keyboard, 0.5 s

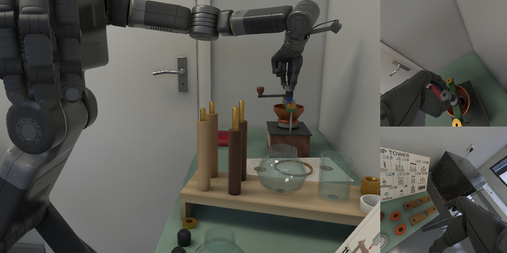R -110 29 277, 0 100 0, 36 0 -93, 96, tips 15 -12 123, 21 106 124, 4 106 125, -13 107 122, -28 104 102. L 305 150 1003, 0 100 0, 8 0 -100, 21, tips 14 -29 124, 24 -64 125, 6 -64 125, -10 -43 56, -22 -42 51. Base. Camera 377, -1 26 96, 100 3 0

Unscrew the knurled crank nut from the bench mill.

R> w1 L> w1 q1 z10 thumb -1 13 2 index 0 -10 1 middle 0 -10 1 little 0 0 1
